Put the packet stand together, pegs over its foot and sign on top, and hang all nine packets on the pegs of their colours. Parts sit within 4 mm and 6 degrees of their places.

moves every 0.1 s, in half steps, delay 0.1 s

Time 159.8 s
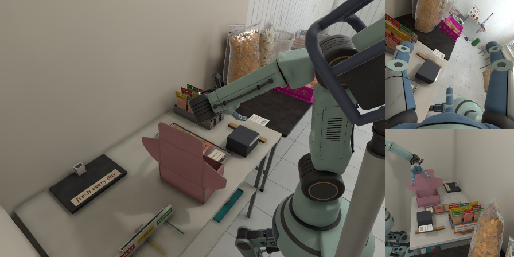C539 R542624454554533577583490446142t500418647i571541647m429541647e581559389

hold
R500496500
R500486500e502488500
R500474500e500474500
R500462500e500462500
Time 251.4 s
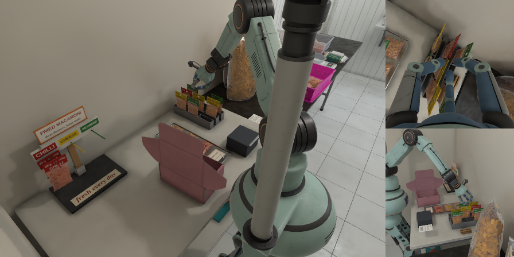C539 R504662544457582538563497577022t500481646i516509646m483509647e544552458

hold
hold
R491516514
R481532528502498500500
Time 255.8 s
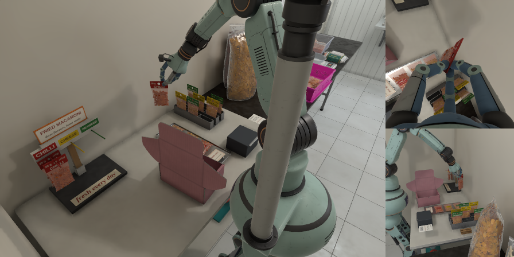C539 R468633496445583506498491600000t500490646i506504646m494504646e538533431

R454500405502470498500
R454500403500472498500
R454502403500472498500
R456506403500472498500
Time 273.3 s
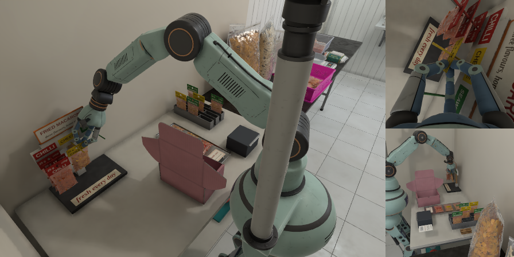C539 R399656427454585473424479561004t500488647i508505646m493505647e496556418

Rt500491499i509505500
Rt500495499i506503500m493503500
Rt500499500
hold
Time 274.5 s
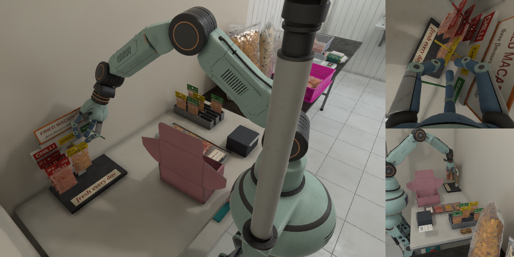C539 R403649429454584473424479562022t500481647i516509646m484509647e499552417

R577470537496522499500
R582488553496530501500
R584498561496532501500
R583504565496532501500
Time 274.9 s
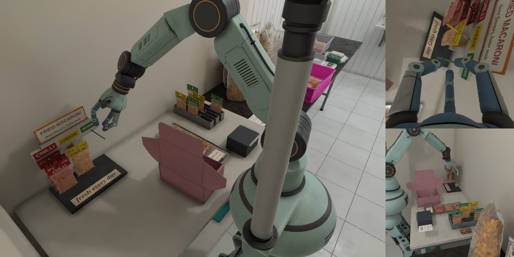C539 R420643438449583479436480575022t500481647i516509646m484509647e512540418

R579506566496532501500
R577508566496532499500
R578512570496532499500
R575514568496532501500
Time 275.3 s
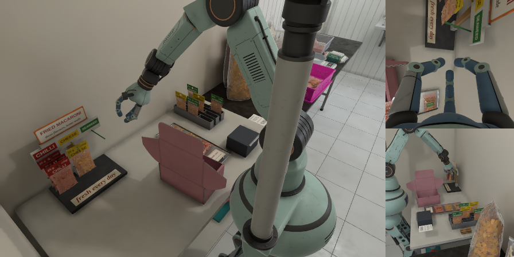C539 R435644451445583488454482587022t500481647i516509646m484509647e522535420

R575516568496530501500
R573516569496530501500
R574518571496530501500
R576518570496530501500
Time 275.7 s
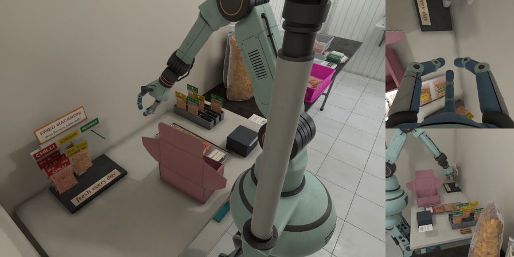C539 R452647466442582499476485596022t500481647i516509646m484509647e529533424

R573516569496530499500
R576516570496530499500
R573518569498528500500
R574518571498530500500
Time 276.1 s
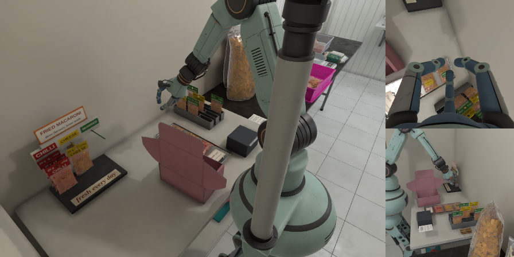C539 R470651484443581510501489599022t500481647i516509646m484509647e535533430

R574516571496530501500
R575516568496530501500
R575518568498530500500
R574516571498530500500
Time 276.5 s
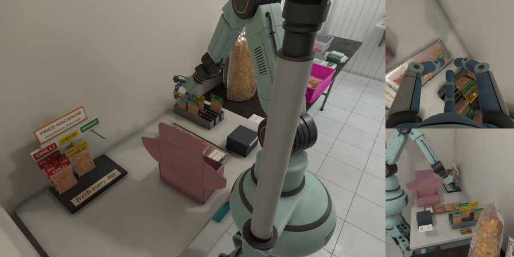C539 R485655498445581519521491597022t500481647i516509646m484509647e540535436

R574516571496530501500
R575514568496528501500
R575516566498528500500
R573514567498530500500
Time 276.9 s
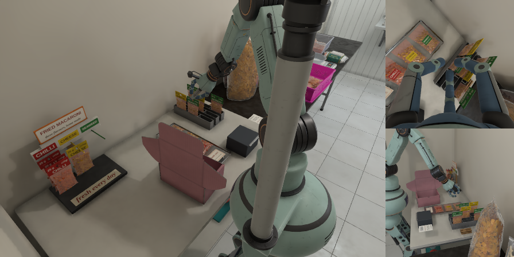C539 R503659515450581529544495590022t500481647i516509646m484509647e545538443

R571514569496530501500
R563512559498524500500
R548510543498518500500
R528506527500512500500
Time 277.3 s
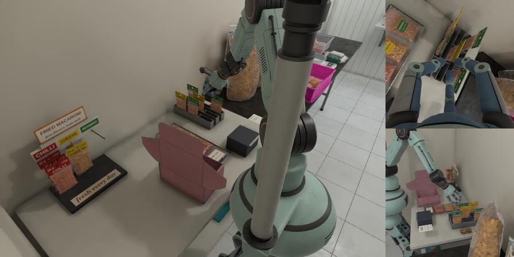C539 R518662529456582537561497579022t500481647i516509646m484509647e551543450

hold
R500500502
hold
hold
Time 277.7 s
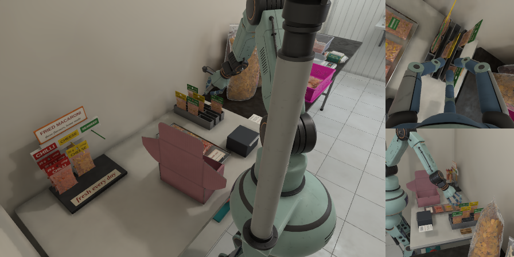C539 R520662531457582538564497577022t500481647i516509646m484509647e552544452

hold
hold
hold
R498502502
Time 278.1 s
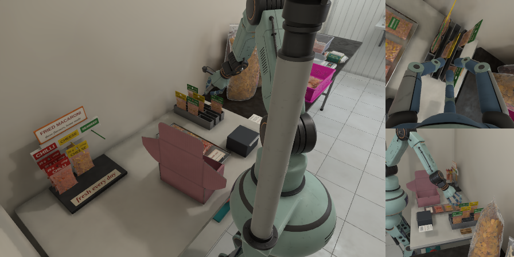C539 R520662531457582538564497577022t500481647i516509646m484509647e552544452

R490514512498500500500
R482530524
R478542531498498502500
R478548531
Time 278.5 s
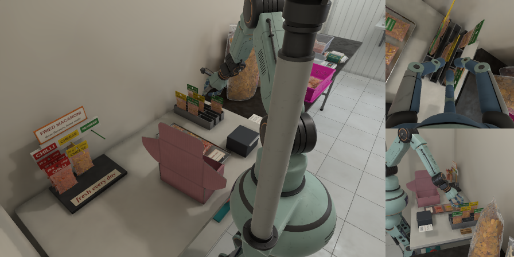C539 R518667535457582537563498577022t500481647i516509646m484509647e551547455

R484544522
R490536510
R496518503
hold
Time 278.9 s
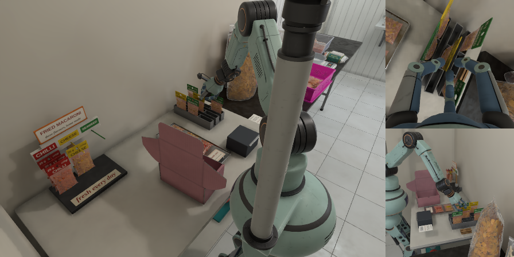C539 R515675539456582537563499578022t500481647i516509646m484509647e549556462

R500500500
hold
Rt500505500i497498500m504498500
hold
